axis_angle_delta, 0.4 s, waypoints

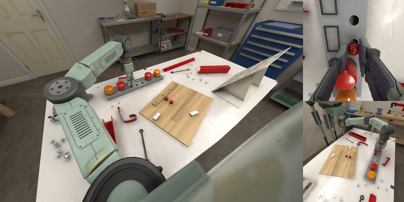R 802 -185 73, -1 0 -100, -100 -5 1, 20. Base. Head -29 48. Camera 225 -38 506, 59 -32 -74, -48 -88 0

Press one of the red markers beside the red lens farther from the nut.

position: -0.1 -0.1 -0.6; rotation: -0.71 -0.69 0.17 0.1; gripper: 0.0
base: 0.0 0.0 0.0
head: 0.1 0.0
